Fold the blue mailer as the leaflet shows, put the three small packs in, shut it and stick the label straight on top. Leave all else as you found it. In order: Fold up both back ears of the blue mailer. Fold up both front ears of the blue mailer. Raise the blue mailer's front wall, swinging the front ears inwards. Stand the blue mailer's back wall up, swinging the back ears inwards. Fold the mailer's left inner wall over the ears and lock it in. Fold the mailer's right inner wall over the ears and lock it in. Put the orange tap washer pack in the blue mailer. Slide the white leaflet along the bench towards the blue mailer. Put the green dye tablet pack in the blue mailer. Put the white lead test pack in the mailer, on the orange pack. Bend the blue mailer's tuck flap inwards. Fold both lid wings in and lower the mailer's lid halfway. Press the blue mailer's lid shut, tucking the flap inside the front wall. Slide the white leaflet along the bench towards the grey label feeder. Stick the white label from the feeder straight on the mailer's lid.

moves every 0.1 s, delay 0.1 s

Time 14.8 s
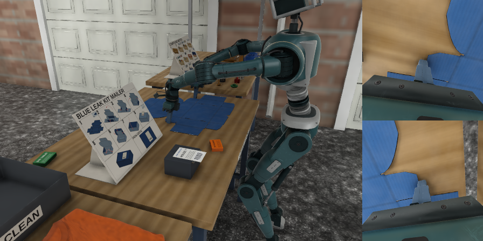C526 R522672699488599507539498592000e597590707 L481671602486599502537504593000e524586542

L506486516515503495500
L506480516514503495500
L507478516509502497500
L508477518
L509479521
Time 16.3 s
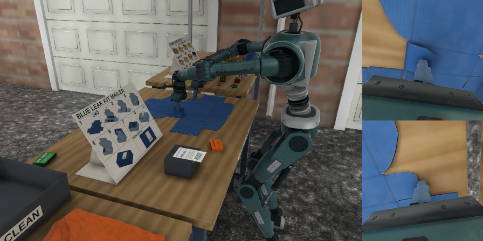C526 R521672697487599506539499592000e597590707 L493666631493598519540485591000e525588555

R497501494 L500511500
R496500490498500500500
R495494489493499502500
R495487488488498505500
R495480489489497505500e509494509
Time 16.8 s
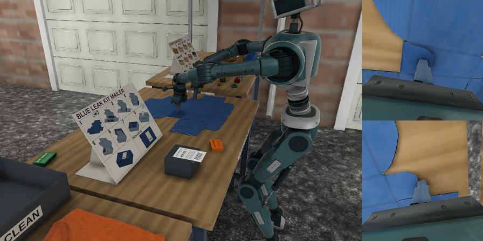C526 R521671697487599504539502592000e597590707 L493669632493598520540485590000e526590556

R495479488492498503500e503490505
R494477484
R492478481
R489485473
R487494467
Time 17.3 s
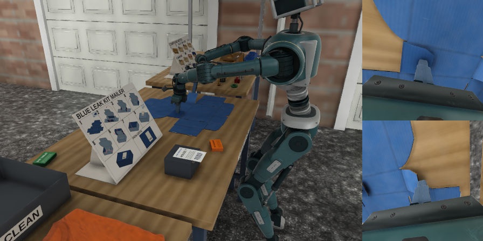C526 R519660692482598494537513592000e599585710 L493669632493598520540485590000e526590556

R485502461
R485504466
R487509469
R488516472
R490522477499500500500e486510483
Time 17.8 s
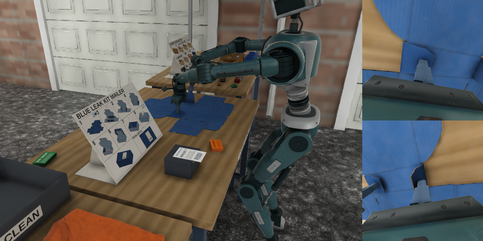C526 R512659675482598493537514592000e590587702 L493669632493598520540485590000e526590556

R492525484498499500500e490511486 Le501501503
R495523492
R498519497
R499511501
R500505502 L502507500
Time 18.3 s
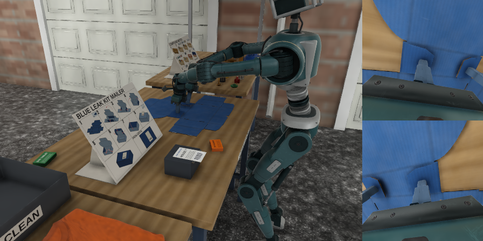C526 R509670667481598491536515592000e586592696 L493669632493598520540485590000e525589557

R503490508503501499500 L499492494497500500500
R506473516505501498500 L496475486494499501500
R510466527507501498500 L489467474493499503500
R516473535508501497500e512478517 L488473464493499503500
R525489538507501496500e518484521 L491489455493499502500e498483470
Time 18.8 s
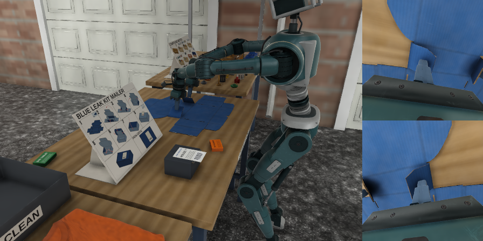C526 R511661674483599497537509592000e588587700 L491661626490599513540492591000e524583553

R534500534505501496500e525491524 L500500451494499501500e497488466
R546506519502501496500e532495527 L520505454496499499500e499490461
R553506501500500497500e533497525 L539506463498500497500
R558507493499500496500e534497523 L547507465498500496500
R557507491498500496500e532498519 L548507467498500496500
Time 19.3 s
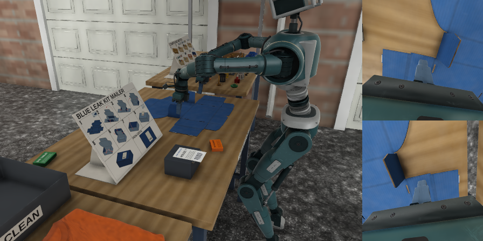C526 R532660686490599504539500592000e602581712 L497659602490599505539500592000e524576534

R557507491498500496500e533500517 L548507467498500496500
R557507490499500496500e533501515 L548507467498500496500
R558508490499500496500e533501513 L548507467498500496500
R556508491498500496500e533502511 L546509468498500496500
R543514492498500497500e524505507 L537515476499500496500
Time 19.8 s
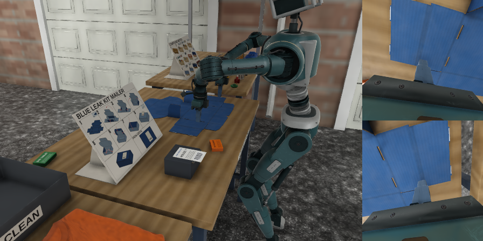C526 R560663681496600502539500592000e621581721 L520662586496600502539500592000e528575516

R529522493499500497500 L527522485499500497500
R513522496 L513522493
R504517499 L504517498
R500509500 L500509500
R500504500 L500505501
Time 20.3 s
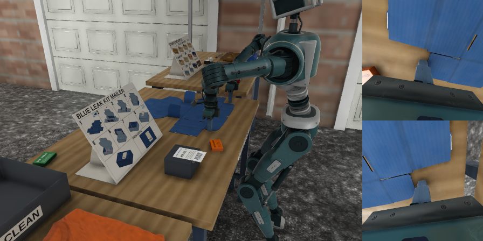C526 R577672677500600500539500592000e627585723 L535672577500600500538500592000e529580511

hold
hold
L498488498
L496475495
L496488496
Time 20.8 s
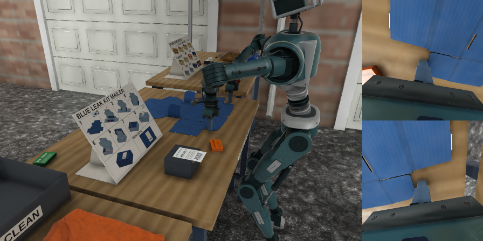C526 R577672677500600500539500592000e627585723 L534668576500600500539500592000e530579511

L498513498
L498521500
L499515500
L500507500
hold
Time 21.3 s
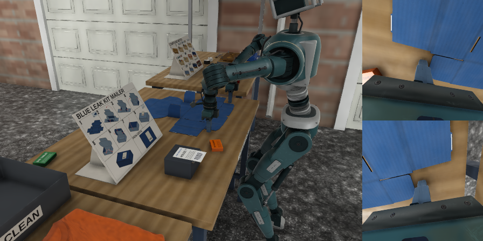C526 R577672677500600500539500592000e627585723 L533672575500600500539500592000e530580509

hold
R498503495 L503504506
R496503490 L505503513
R493502486 L508502519
R493501486 L507502519e493502517
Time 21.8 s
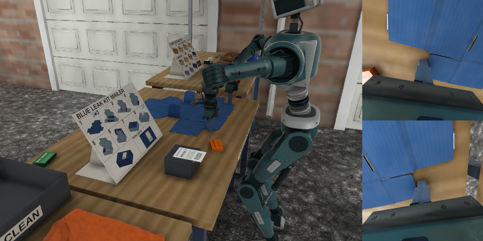C526 R576672675500600501539499592000e625585722 L535672577500600499538501592000e529581511

R494501490 L505501514e495499513
L505499514504501499500
L505494514510501496500
L505487514516501494500
L506480515515501495500
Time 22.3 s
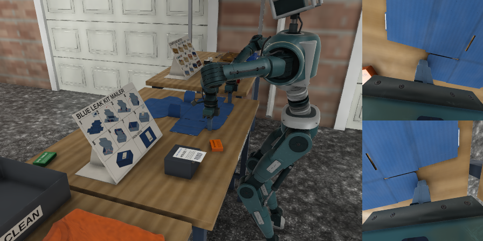C526 R576672675502600503539496592000e622586721 L535671579501600501538498593000e528580514

L506477516510501497500
L507476517
L509478521
L512487528
L514497534
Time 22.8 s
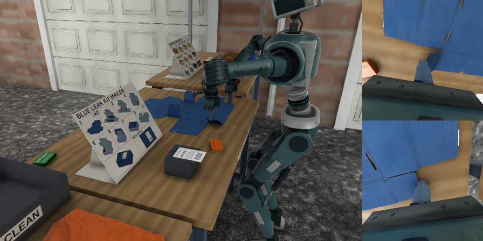C526 R576672675502600503539496592000e622586721 L537658585504599511538489592000e531576508

L514504534e486503534
L513504532e489500534
L512509530
L511515528501500499500
L509519522502500499500
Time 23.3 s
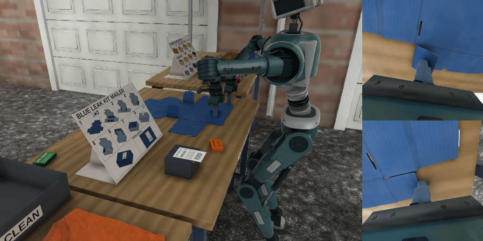C526 R574672672500600500538500592000e622586721 L545661602505599512538487591000e525578526

L506522516
L503522509
R499501499 L501518503501500500500
R498501496 L500510499
R497500492499500501500 L500510499
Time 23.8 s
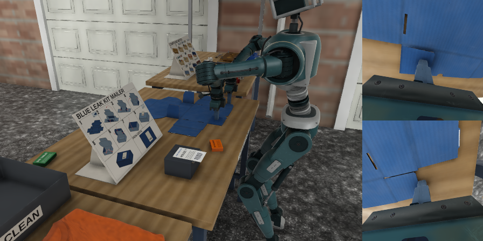C526 R574672672500600501539499592000e622586721 L547669608505599515538485591000e524584534

R496494491493500503500
R496487490487500505500
R495480490488499505500
R495478489493499503500
R494477485e497490500
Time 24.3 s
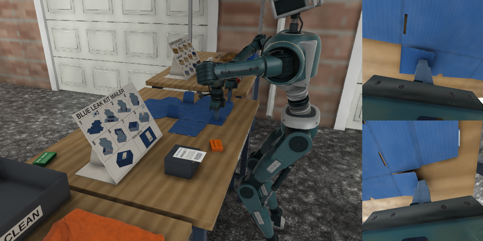C526 R574666671495599490539511592000e627585723 L547669608505599514538485591000e524585534

R492478481
R489486474 L500510499500500499500
R486494466
R485500466499500500500
R486502468 L500510499
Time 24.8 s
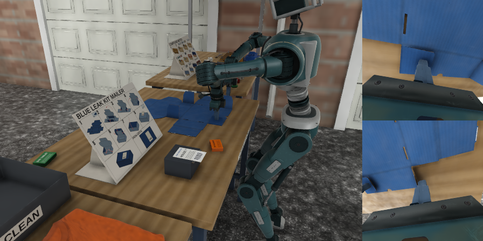C526 R569658659495599488538513591000e620582721 L547669608506599515538484591000e524585534

R487509469e468506484
R488516472e471510483
R490521478498500501500e480514486
R493524484e486514489
R495522492
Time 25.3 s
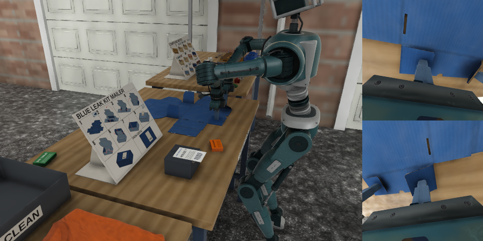C526 R563665644494599486538515591000e604587713 L547669608506599515538484591000e524585534

R498518497
R499511500
R500505502 L500507499
R502493506502500499500 L498495495498500500500
R504478512504500498500 L496481489496500501500
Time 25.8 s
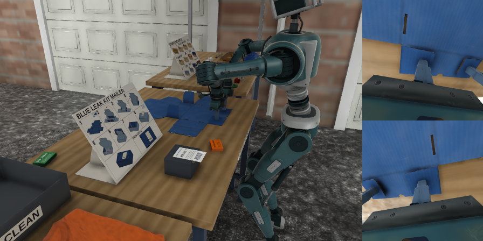C526 R562670643493599486538516591000e602590711 L547669608506599515538484591000e524585534

R507470518505500498500 L493471482494500503500e500476489
R510472524506500498500 L491472475493500503500
R512475529507500497500 L488475470493500503500
R510476529508498496510 L488476470493501503511
R499476515506490498500 L492477481494508503500
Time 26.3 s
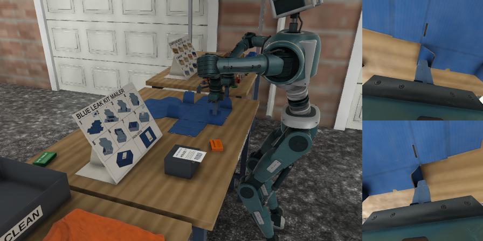C526 R567656655499600497539504592000e608581716 L542656595501600503539497592000e525575527

R485480498502481499520 L498482495497516503521e502484502
R476489490500474499500e479491487 L501489502498522503500
R475497489500471500515 L502495502498524503518
R474500488500470501500 L502497502498524503500
R475501488500469500514 L502499503499525504516
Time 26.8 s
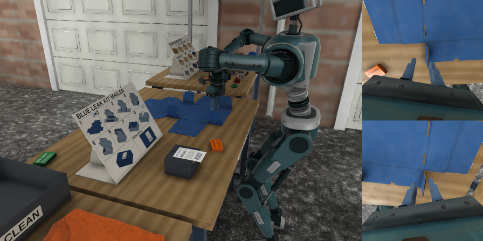C526 R558649654500600500499500600033e602575713 L541648593495600499567504574038e526568525

R475501488500469500500 L501500503499525504500
R475501488500470500514 L501499502498525503516e499494507
R475501489500469500500 L501499502498525503500
R475501489500469501515 L502500503499525504517
R475501489500470501500 L502500503499525504500
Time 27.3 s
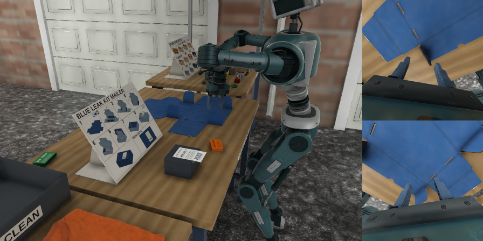C526 R544649648501600500444501583061e592576704 L542648594488599500593511535067e525566528

R475501488501470500516 L501499503499524503517
R474506488501470500500e482503479 L501501503498524503500e500494505
R475514488500472501506e485507480 L502502502498525504517
R482528493500481501500e489515484 L502503503499525504500
R491540496500490500500e494522489 L502505503499524503513
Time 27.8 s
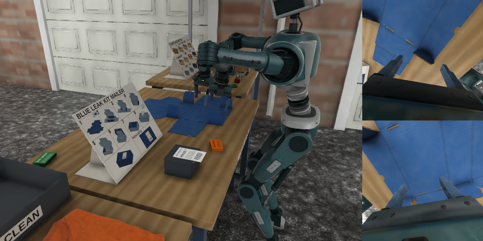C526 R531652642500600500412500547083e582578694 L543648596483599504598517494097e525564530

R497542499e497523492 L502513503499520503500
R499538500e499519494 L502523502499515502500
R500528500 L501532501499508501500
R500520500 L500534500
R500509500 L500521500
